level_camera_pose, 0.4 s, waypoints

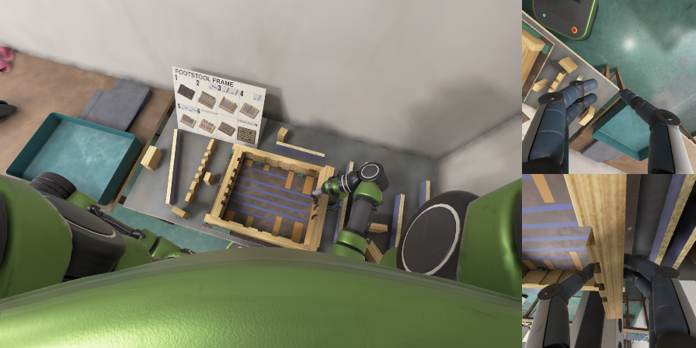R 235 848 206, -19 95 -23, 95 12 -29, 30, tips 0 -24 145, 12 23 146, -12 23 147. L -501 665 101, 0 100 0, -95 0 -32, 33, tips 0 25 145, 12 -24 147, -12 -24 147. Base. Head 0 69. Camera 1778, 0 93 36, 100 0 0
R559712302481595477595512471030t500500500i500500500m500500500 L375666275500600500405500468033t500500500i500500500m500500500 B500500500 E500500

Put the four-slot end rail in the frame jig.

R559714302482595476595511471015t500523492i500481493m500480493
